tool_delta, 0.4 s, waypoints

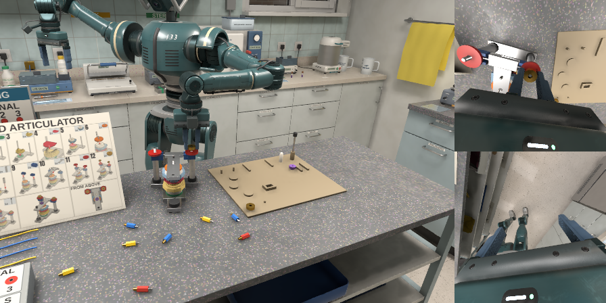R -649 259 1293, 0 100 0, -92 0 40, 110. L -103 450 991, -1 100 2, 99 1 17, 25. Base. Camera 600, 1 43 90, 100 -3 0

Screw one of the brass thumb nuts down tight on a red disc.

R500500499 L500500502499501603497 B500500500
